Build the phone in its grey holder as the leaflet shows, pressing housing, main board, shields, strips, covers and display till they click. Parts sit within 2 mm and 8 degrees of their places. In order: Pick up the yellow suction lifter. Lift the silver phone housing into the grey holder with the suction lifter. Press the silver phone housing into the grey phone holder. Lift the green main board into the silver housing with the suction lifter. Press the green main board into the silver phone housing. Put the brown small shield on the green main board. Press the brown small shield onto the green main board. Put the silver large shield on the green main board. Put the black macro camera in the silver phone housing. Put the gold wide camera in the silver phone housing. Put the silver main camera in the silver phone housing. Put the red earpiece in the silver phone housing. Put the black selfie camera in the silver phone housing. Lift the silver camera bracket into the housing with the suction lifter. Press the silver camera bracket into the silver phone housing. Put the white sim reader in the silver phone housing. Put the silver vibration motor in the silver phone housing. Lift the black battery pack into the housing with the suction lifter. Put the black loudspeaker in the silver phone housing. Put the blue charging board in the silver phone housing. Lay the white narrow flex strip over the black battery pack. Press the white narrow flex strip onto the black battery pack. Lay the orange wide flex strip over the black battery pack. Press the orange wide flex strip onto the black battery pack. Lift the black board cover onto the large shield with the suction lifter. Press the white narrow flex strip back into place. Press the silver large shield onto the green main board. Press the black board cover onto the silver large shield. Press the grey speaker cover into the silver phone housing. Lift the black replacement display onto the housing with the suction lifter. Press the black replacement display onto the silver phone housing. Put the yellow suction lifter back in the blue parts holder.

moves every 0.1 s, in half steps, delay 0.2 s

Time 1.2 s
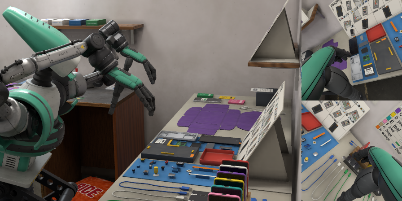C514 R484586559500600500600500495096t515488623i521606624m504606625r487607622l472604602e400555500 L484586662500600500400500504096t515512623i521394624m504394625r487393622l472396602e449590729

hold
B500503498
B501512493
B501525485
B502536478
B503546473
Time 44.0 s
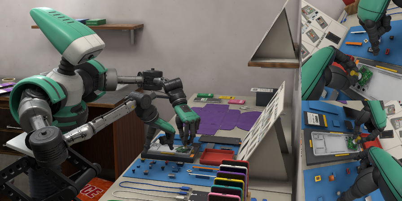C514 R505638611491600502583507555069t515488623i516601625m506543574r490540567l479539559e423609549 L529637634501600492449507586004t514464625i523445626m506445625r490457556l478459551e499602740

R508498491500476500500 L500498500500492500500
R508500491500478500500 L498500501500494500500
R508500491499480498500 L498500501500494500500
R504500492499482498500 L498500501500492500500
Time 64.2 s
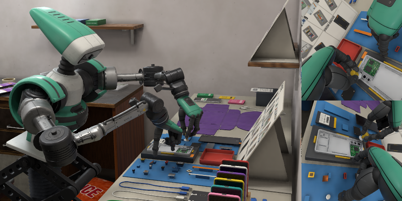C514 R509639612491600500568506573052t515500625i515591626m506543574r490540566l479539559e430610552 L532631645493600505436492576004t515464625i525445626m506444625r490457556l478459551e498598744

R492496502498494492500t501510484i501489483 L517500600492538496500t502489496m500505498e458510585
R486494502495490485500t501510489i501491489 L517502593494534496500
R480496504493484479500t501512495i501490496 L512510570495526497500
R477498505493480473500t501510498i501490499 L508516544497516499500t502489497
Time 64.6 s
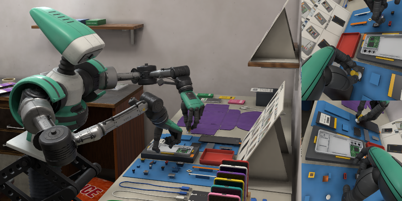C514 R509639613493600499567505574032t516513611i516579611m506543574r490540566l479539559e429610551 L535631664498600502456497590004t515464625i525445626m506444625r490457556l478459551e491599758

R475502506493478471500t501509499i501493500 L504512520
R475502506493478471500t500499499i500500499m500500499r500501499 L502504506500502500500
R475500506493480471500t499495500i500499500m500501500
R475500506493480471500t500499500i500496500m500500501
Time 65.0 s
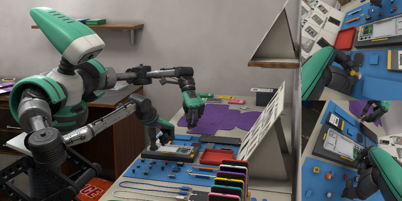C514 R504639614515599494554497584014t517526606i517567607m506543574r490540566l479539559e419611547 L537634674500600500469500595004t515464625i525445626m506444625r490457556l478459551e486601766

R475502506493478471500i500496501m500500501
R475504506491478471500t500504500
R477514505492480475500t500504500i500499500
R480528504495484478500t500504500
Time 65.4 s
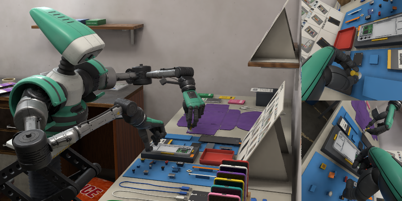C514 R501638615535593492541492591015t517524606i517565608m506543574r490540566l479539559e411610545 L537634674500600500469500595004t515464625i525445626m506444625r490457556l478459551e486601766

R488540502498490486500t501500500i500498499
R496542499t501502499i501496498m500500498r500500499l500500499
R500528500t500499500i500499500m500500499r500500501l500501500
Rt500502500i500498500r500500499
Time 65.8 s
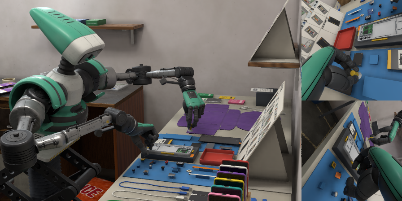C514 R497645615551586494528490595011t517528606i518564607m506543574r490541566l479539559e402610544 L537634674500600500469500595004t515464625i525445626m506444625r490457556l478459551e486601766

Ri500502501m500500501r500500501l500500501
hold
R500500500
R502506499499500504500 Lt503488497
R504514501501502508500
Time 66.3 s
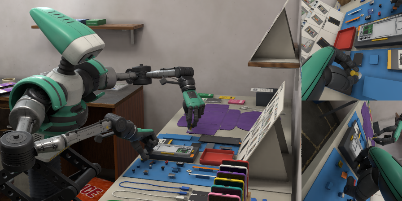C514 R497647615550586494528490595009t517530606i518564608m506543574r490540566l478539560e402611544 L537634674500600500469500595004t515464625i525445626m506444625r490457556l478459551e486601766

R506516500501502510500e515502501
R504516499501502510500
R506516498
R504516501501500504500 L498500501
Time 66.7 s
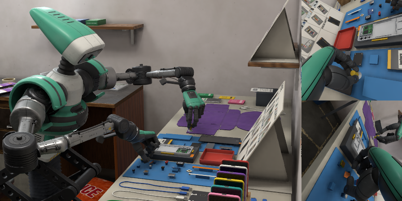C514 R498650615545589494530492595009t518530606i518564608m506543574r490540566l478539560e405612544 L537634674500600500469500595004t515464625i525445626m506444625r490457556l478459551e486601766

R504510501
hold
hold
hold
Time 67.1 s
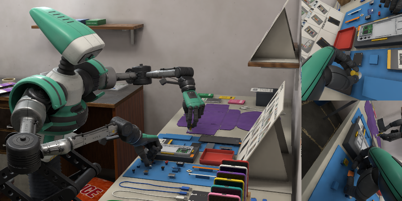C514 R499653615543590494530492595009t518530606i518564608m506543574r490540566l478539560e406613545 L537634674500600500469500595004t515464625i525445626m506444625r490457556l478459551e486601766

hold
Rt500502500i500497500
Rt500505500i500495500
hold
Ri500495500
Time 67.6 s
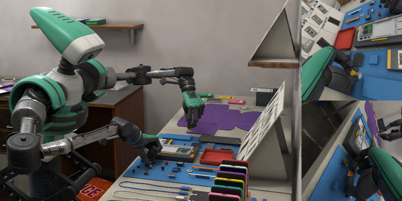C514 R499653615543590494530492595007t518531606i518563608m506543574r490540566l478539560e406613545 L537634674500600500469500595004t515464625i525445626m506444625r490457556l478459551e486601766

Ri501495500
Rt500498499i500498499r500500499
Rt501501498i501497497m500500497r500500497l501500497
hold
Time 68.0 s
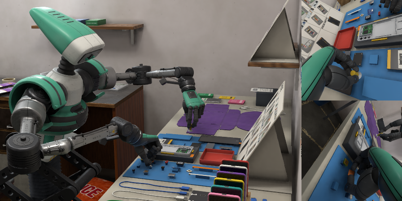C514 R499653615543590494530492595003t517533607i518559609m506543574r490540566l478539560e406613545 L537634674500600500469500595004t515464625i525445626m506444625r490457556l478459551e486601766

Rt500504499i500496499m500500497r500500497
Rm500500497r500500497l501500497
Rm500500497r500500497
Ri501496498m500500497r500500497
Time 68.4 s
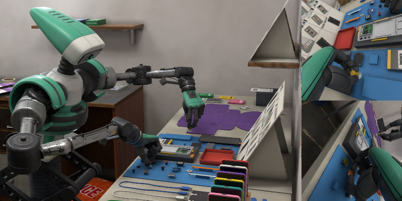C514 R499653615543590494530492595003t518533606i518559608m506543571r490540563l479539557e406613545 L537634674500600500469500595004t515464625i525445626m506444625r490457556l478459551e486601766

Rm500500497r500500497l500501498 Lt504488496
R500498500
R497484499m500501498r500501498
R497468499m500501498l500501499
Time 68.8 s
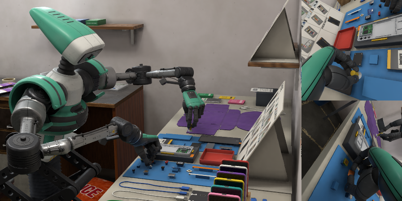C514 R499653615543590494530492595003t518533606i518559608m506543567r490540559l479540554e406613545 L537634674500600500469500595004t516464625i525445626m506444625r490457556l478459551e486601766

R500456500
R507452502499500504500r499501499l500501499
R528464510500502515500
R552478517502504527500
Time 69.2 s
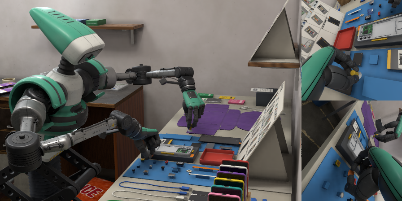C514 R499646615543590494530492595003t518533606i518559608m506544565r490541558l479541553e406611544 L537634674500600500469500595004t516464625i525445626m506444625r490457556l478459551e486601766

R566490523502504533500
R569494526503504535500
R569496526503504535500
R569496524503504535500
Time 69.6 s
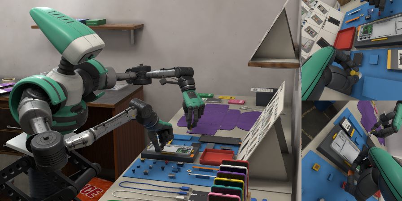C514 R511642620520598495534498594003t518533606i518559608m506544565r490542557l478541552e429614553 L537634674500600500469500595004t516464625i525445626m506444625r490457556l478459551e486601766

R567498525502504533500
R562502522501504529500e580478565
R543516516502502518500e550488545
R521530506501502508500
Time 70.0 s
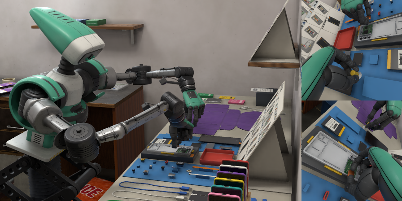C514 R524642626494600496536506593003t518533606i518559608m506544565r490542557l478541552e449611567 L537634674500600500469500595004t516464625i525445626m506444625r490457556l478459551e486601766

R506524500501502502500
hold
hold
hold
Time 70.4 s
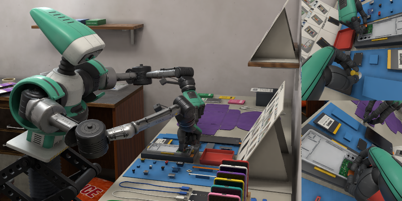C514 R527647626490599497537507593003t518533606i518559608m506544565r490542557l478541552e452612570 L537634674500600500469500595004t516464625i525445626m506444625r490457556l478459551e486601766

R500500500499500503500
R500502500499500504500
R501502502500500506500
R501502502500500506500
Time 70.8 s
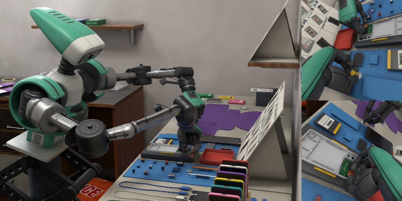C514 R527647626488599497537508593003t518533606i518559608m506544565r490542557l478541552e452611571 L537634674500600500469500595004t516464625i525445626m506444625r490457556l478459551e486601766

R500500500500500506500
R500500500
R500500500501502504500
R500502500500502506500
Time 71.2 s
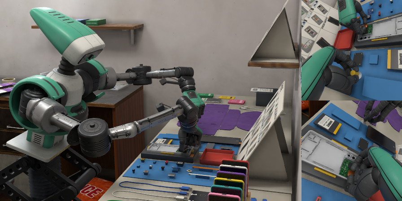C514 R527647627484599497536509593003t518533606i518559608m506544565r490542557l478541552e453611572 L537634674500600500469500595004t516464625i525445626m506444625r490457556l478459551e486601766

R500504500
R500504500499500503500 Lt502488496
hold
R500500500
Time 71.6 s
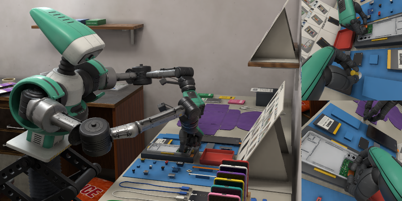C514 R527648627481598497537510592003t518533606i518559608m506544565r490542557l478541552e454611573 L537634674500600500469500595004t516464625i525445626m506444625r490457556l478459551e486601766

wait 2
Rt500502499i500498499
Rt499500500i500499500
Rt500499500i500501500
Rt500498500i500502500
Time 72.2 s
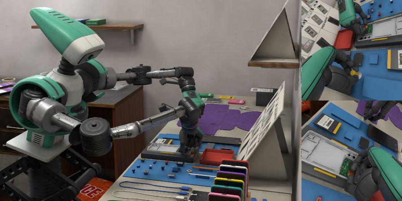C514 R527648627480598496537511592003t518533606i518559608m506544565r490542557l478541552e454611573 L537634674500600500469500595004t515464625i525445626m506444625r490457556l478459551e486601766

Rt501497501i500503500
Rt500496500i499505500m500499503r500500502l500499502
hold
hold
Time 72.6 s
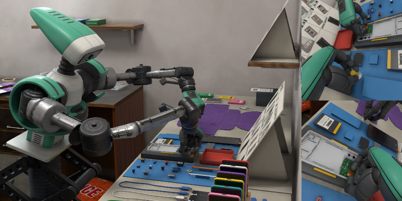C514 R527648627481598496537511592006t518531607i518561608m506544565r490542557l478541552e454611573 L537634674500600500469500595004t515464625i525445626m506444625r490457556l478459551e486601766

Rt500501500i500502500r500500501
Rt500501500
hold
Ri500501500
R498498501
R498494501
R500492500501500497500m500500501r500499501l501500501
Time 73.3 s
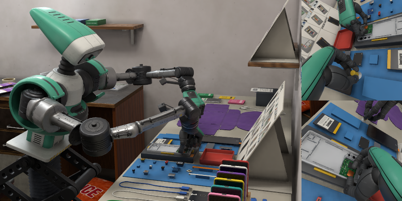C514 R527648627481598497537511592010t518529606i518565608m506543568r490541560l478540554e454611573 L537634674500600500469500595004t515464625i525445626m506444625r490457556l478459551e486601766

R499492496502500493500i500499500m500500504r500500502l500500502
R496496493501500491500m500500505r500501503
R496500493501500491500m500500505r500501503l500500502
R496500495501498489500r500500502
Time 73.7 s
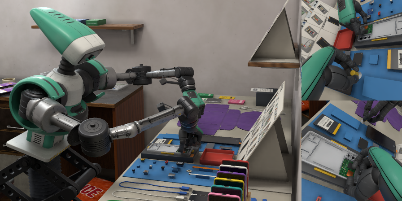C514 R527647626484599497537508592009t518529606i518565608m506543571r490541562l478540556e453611571 L537634674500600500469500595004t515464625i525445626m506444625r490457556l478459551e486601766

R496500493501498489500r500500502l500500502
R496500493501500489500
R496500493501500489500r500500502
R496500493501500489500m500500501r500499501
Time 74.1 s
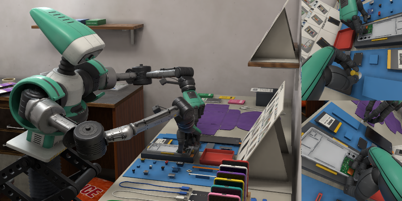C514 R526647625491600498537505593009t518530606i518565608m506543574r490541564l478540558e450612569 L537634674500600500469500595004t515464625i525445626m506444625r490457556l478459551e486601766

R496500493501500491500r500499501l501499501
R496502495500500494500
R499506496
R500508500
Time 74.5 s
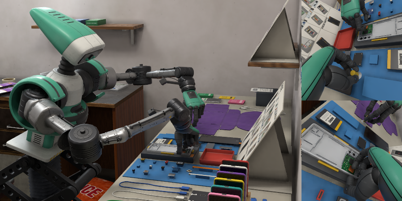C514 R526647623499600498537502593009t518530606i518565608m506543574r490541566l478540559e447614566 L537634674500600500469500595004t515464625i525445626m506444625r490457556l478459551e486601766

R500508500
R498508501
R498508501500500500500
hold
